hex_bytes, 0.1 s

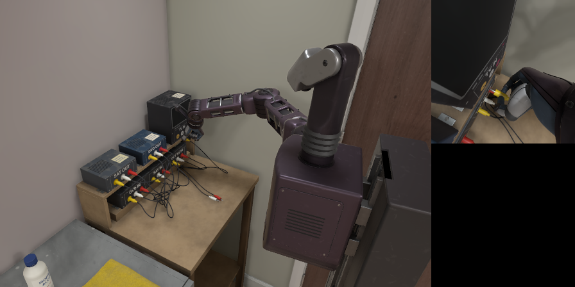R -106 663 1120, -49 87 -6, 45 31 83, 2, tips 15 28 90, 15 47 92, 6 38 52, -8 36 46, -18 35 42. Base. Camera 1619, 1 51 86, 100 -3 0

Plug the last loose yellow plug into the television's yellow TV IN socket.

8287FF8117F27DB807FFD800800800800800800800800800800800800800800800800800800
